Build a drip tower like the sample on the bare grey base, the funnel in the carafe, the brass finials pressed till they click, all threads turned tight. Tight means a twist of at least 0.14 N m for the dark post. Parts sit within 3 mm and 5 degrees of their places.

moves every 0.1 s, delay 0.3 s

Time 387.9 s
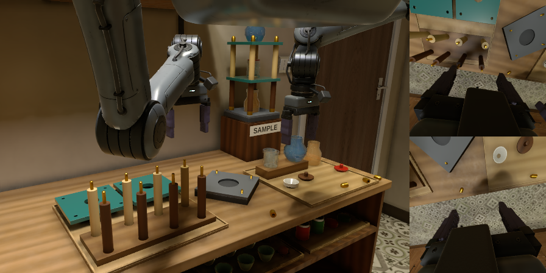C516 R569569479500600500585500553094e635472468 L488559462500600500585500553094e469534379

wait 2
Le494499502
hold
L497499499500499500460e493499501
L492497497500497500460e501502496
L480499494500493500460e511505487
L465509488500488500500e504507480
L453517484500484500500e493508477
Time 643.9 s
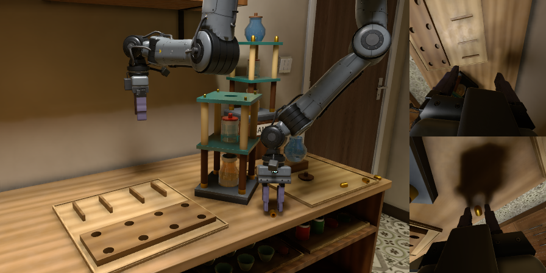C516 R551622471499597474600500496031e612502486 L448559512500600500474500597085e505506446

hold
R500500500500500500468
hold
hold
hold
hold
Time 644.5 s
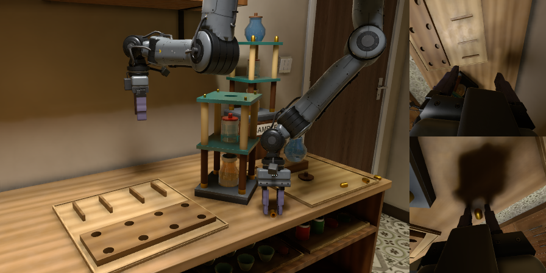C516 R551623471499597474600500496031e612502488 L448559512500600500474500597085e505506446

hold
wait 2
R500490500500499501500
R499478500499497503500
R500464499498492507500
R498451499498487512500
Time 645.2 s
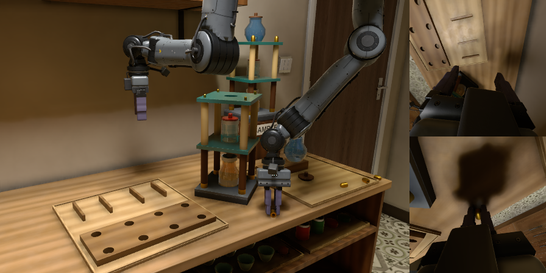C516 R551621471498597474600501496017e614502487 L448558513500600500474500597085e505506446

R498444499498483516500
R498441499499481518500e547490500
R497440499500480519500e543489503
R496439498500479521500e538488503
R496439498501479522500
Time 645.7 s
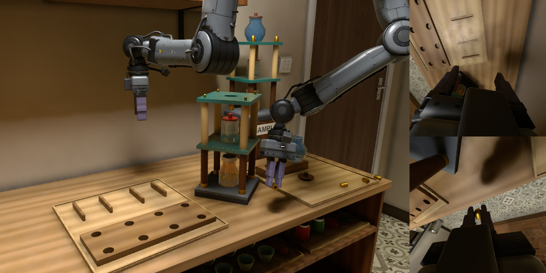C516 R550594470483594470595524521017e638498483 L448559512500600500474500597085e505506446

R497439499503479523500
R496439500505479525500
R495439501506480526500
R492440507508481526500
R487444516509481526500
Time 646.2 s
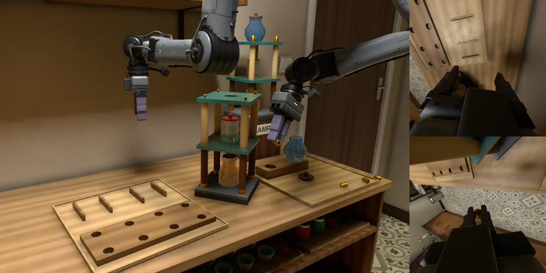C516 R548560470458583463561556556017e657491487 L448559512500600500474500597085e505506446

R480454530510482527500
R474467542512484527500
R471481549513485526500
R469491552513486526500
R469496554514489525500
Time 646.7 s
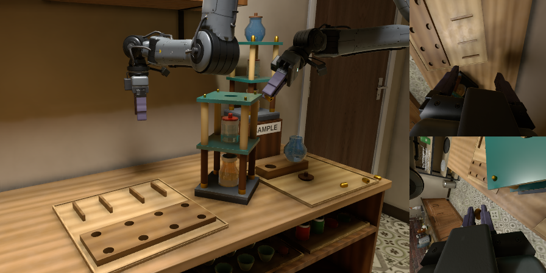C516 R538532485433562459502557582017e662493504 L448559512500600500474500597085e505506446

R470497554515491524500
R471497553515492523500
R471497553514493522500
R472497551513495520500
R474497547512497517500
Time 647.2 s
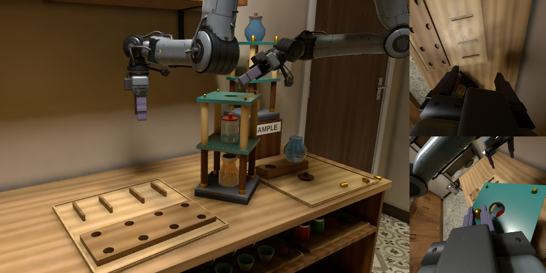C516 R523530512419541458467528590017e652498525 L448559512500600500474500597085e505506446

R481502534508499512500
R489506520505499507500
R496505508
hold
hold
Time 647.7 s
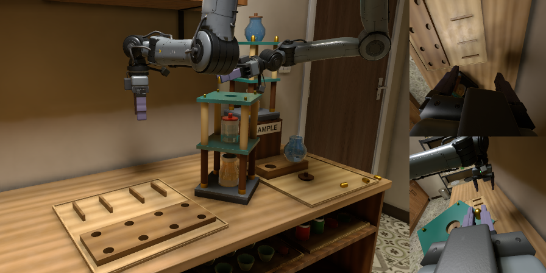C516 R512530533413526459457500590017e642499537 L448559512500600500474500597085e505506446

R500500500
hold
R499502500
R498505499
R497506499499501500500
R498505500
R499505499500500500500
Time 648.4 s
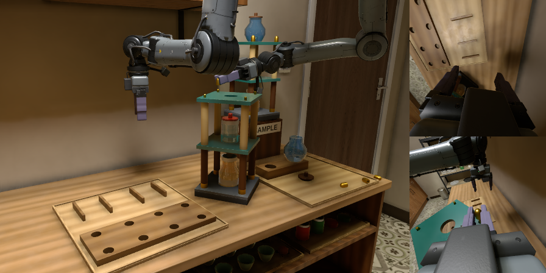C516 R511531534413526459457500590017e641500537 L448559512500600500474500597085e505506446

R500506500
R500506500
hold
R500503500
hold
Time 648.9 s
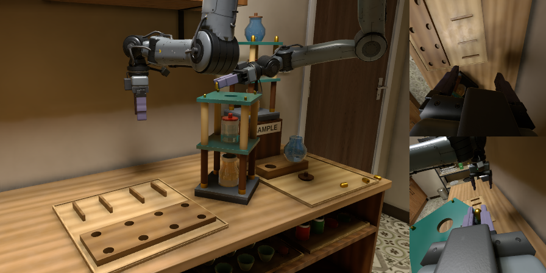C516 R510534534412525459458500591017e640500537 L448559513500600500474500597085e505506446

hold
R501499500
R501495500
R500490500
R499490500
R500494500
hold
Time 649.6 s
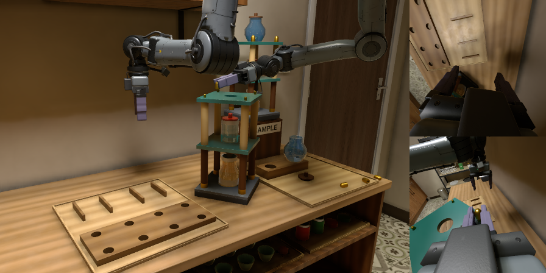C516 R511533534412526459458501591017e640500537 L448559512500600500474500597085e505506446

hold
hold
R500503500500500501500
R500505500
R499505499
